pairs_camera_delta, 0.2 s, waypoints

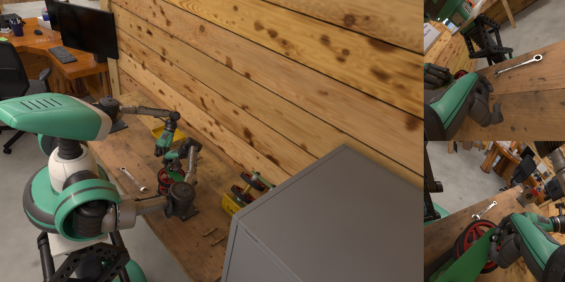R -194 142 1492, -8 79 61, -86 -36 36, 7, tips 17 30 106, 18 61 107, 6 43 71, -10 40 63, -21 39 57. L -268 70 1660, -8 78 62, 43 -53 73, 17, tips 17 -24 107, 17 -70 108, 7 -43 74, -10 -40 66, -21 -39 60. Base. Camera 1218, 7 -78 -62

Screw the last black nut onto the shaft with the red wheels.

R: position x=+1 y=+1 z=-2 rotation rx=-1.7 ry=+19.3 rz=+15.3 grip=-7 thumb thumb_x=+1 thumb_y=+8 thumb_z=-3 index index_x=+1 index_y=-8 index_z=-3 middle middle_x=+0 middle_y=+0 middle_z=-2 ring ring_x=+0 ring_y=+0 ring_z=-2 little little_x=+1 little_y=+1 little_z=-2 | L: position x=-1 y=+0 z=+0 thumb thumb_x=+0 thumb_y=+0 thumb_z=+0 index index_x=+0 index_y=+0 index_z=+0 middle middle_x=+0 middle_y=-1 middle_z=-1 ring ring_x=+0 ring_y=-1 ring_z=-1 little little_x=+0 little_y=+0 little_z=-1 | base forward=+0 left=+0 turn_left=+0.0
